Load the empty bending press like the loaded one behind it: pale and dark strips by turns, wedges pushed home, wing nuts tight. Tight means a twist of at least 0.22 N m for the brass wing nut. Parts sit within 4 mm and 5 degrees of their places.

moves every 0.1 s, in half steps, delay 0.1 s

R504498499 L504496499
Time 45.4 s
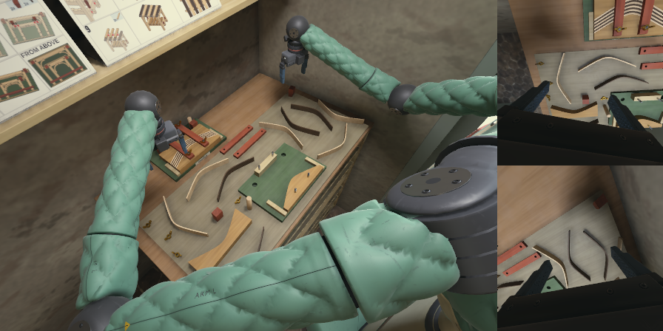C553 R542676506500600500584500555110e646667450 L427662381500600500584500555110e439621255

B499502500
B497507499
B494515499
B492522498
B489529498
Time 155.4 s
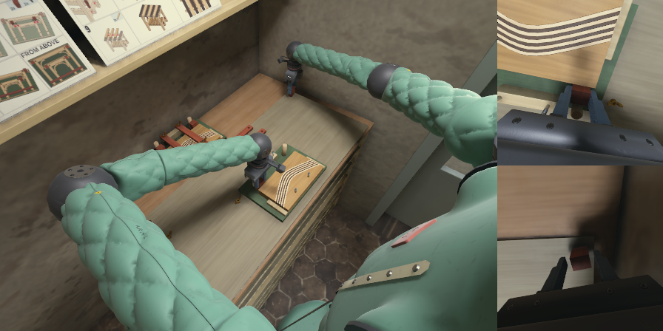C553 R547716537500600500549500587050e608630428 L501712387500600499435499424030e418602309

R499494496
hold
hold
R500494494500500500460 L499504497500498500513
R502494494500500500460
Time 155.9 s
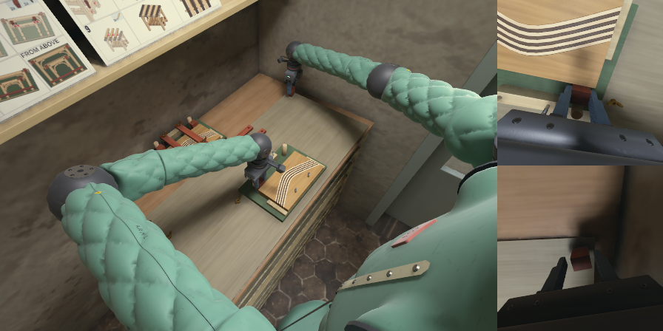C553 R547716537500600500549500587050e608630428 L501712387500600499435499424030e418602309

R502494494500500500460
R502494494500500500460
R500494494500500500490
R500494494502500501490
R500490492502500501490 L499492496
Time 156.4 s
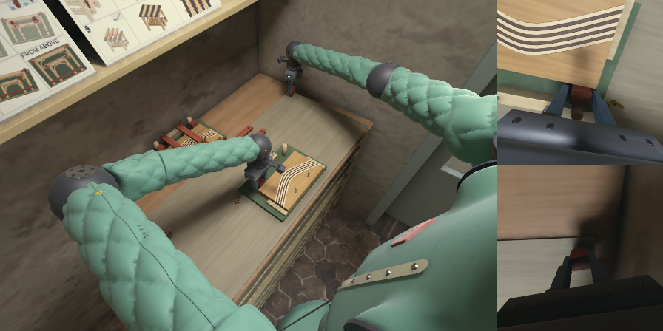C553 R547716537500600499549500587031e608629428 L501713388500600499436499423043e418602309

R501468484 L499476496e504490508
R498448468500502500500e513486506 L501456498
R493450435500504500500 L499444502502500501500
R489462402500504500500 L498442506
R487472381499506502500 L487454529502482501500
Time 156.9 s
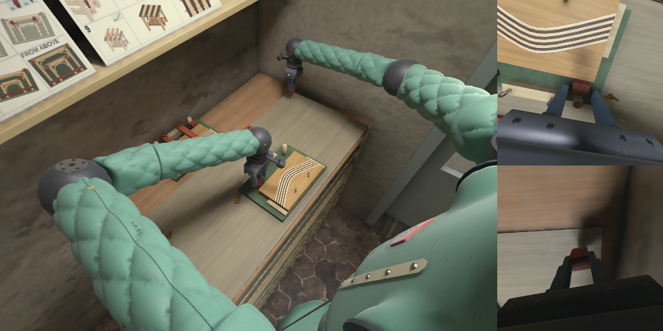C553 R546708527501600501551499586031e621628428 L501704388500600500436500423043e417597309

R485472374497506501500 L478476556500458500500
R484474371497506501500 L468496582500440500500e532522533
R483474369498506499500 L460506601500432500500e543530543
R484472369498506499500 L458510608500430500500e550536547
R484472369497506501500 L458510606502428501500e554538548
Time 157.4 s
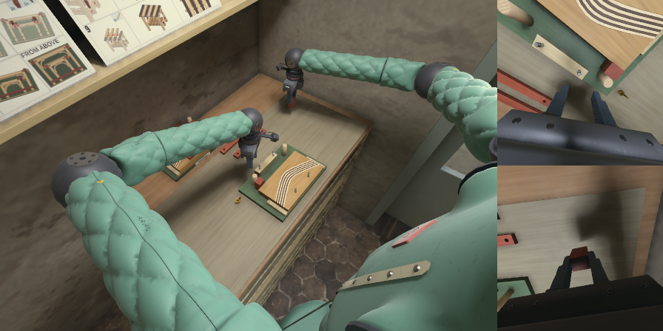C553 R541702495501600501555499583031e645628424 L493701408500600499477499403043e421597314

R484470369497506501500 L459510604502428501500e561536553
R485470367498506499500e519500493 L458510606502428501500
R483470367498506499500e512500495 L458510606502428501500
R484470365497506501500 L458512608501428503500
R483472367497506501500 L460512601501428503500
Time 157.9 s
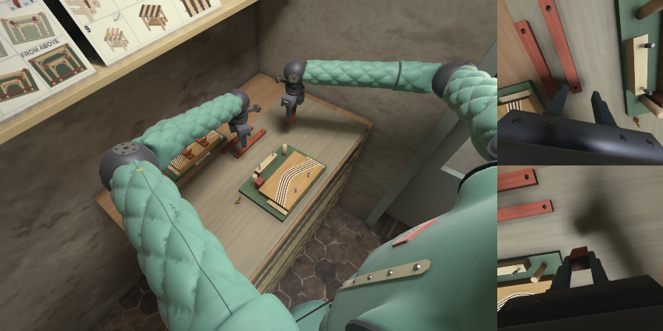C553 R537695461500600501560499580031e657626421 L482705438501600499542499409043e435604325

R484472369498506499500 L464510594502428501500
R484490371498506499500 L472520569502446501500
R485514380498506499500 L484530539503476503500
R488538412 L493528517
R494554452 L499516504502500501500
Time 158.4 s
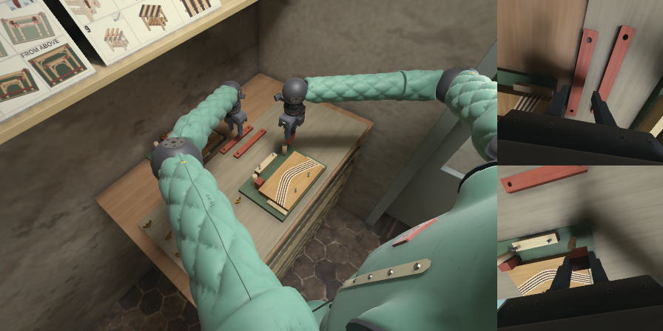C553 R533694429500600500564500577031e659629418 L476711457500600499577499436043e455613337

R497546482
R499524496500502500500
R501506498 L501496496
hold
hold
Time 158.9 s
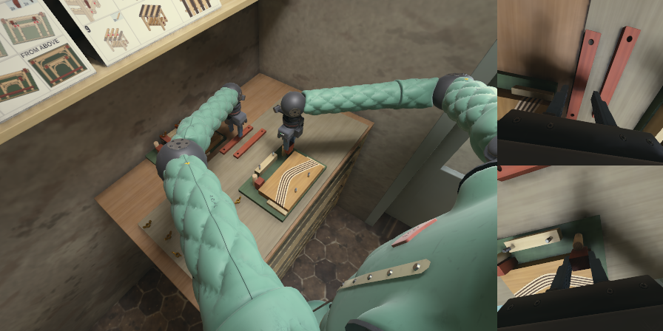C553 R533702426500600500564500576031e658634417 L476713457500600500577500436043e457615337

hold
L499496496500500500492
hold
hold
hold
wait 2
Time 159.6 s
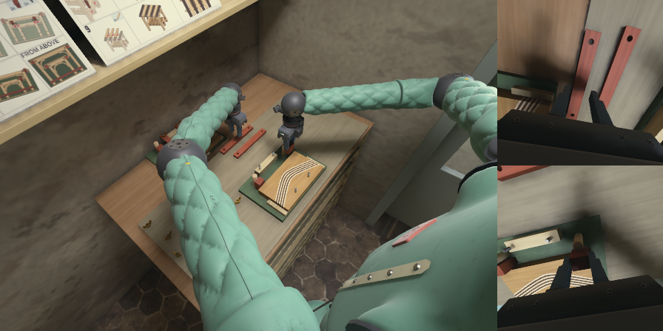C553 R533702426500600500564500576031e658634417 L475713457500600500577499436035e457615337

hold
hold
hold
R499498496
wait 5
R503502499500498500500 L501504496502500501500
R504510499497498501500 L501516496e547518519
R503518499 L499526496e553526519
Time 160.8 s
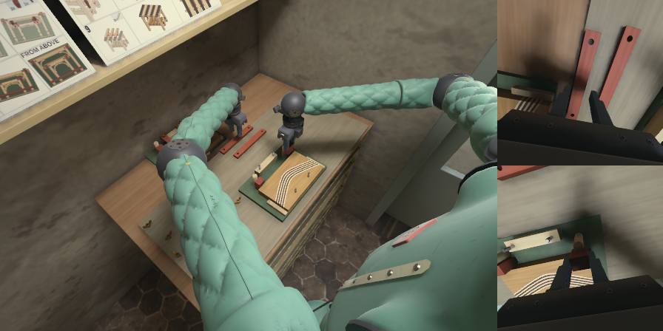C553 R533703426500600500564500577031e658634417 L476713457500600500577500436035e457616337

R501524498 L501528498
R499528496 L499532496
R499526496 L500528494
R499518497 L500516494
R499514497e489506503 L502506494
